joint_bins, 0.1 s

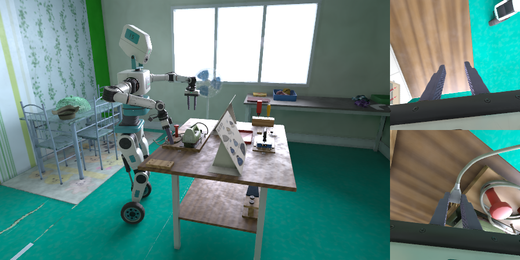R joints 82 101 -101 119 -101 58 -166, 358 -460 79, 27 5 -96, -12 99 1, 26. L joints 87 38 -88 91 -92 91 -54, 499 191 147, -1 1 -100, -96 29 1, 46. Torso joints 390. Base. Camera 490 -2004 679, 2 95 -32, 100 -2 0

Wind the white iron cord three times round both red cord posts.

130 118 133 122 136 139 126 0 128 128 128 128 128 128 128 92 128 128 128 128
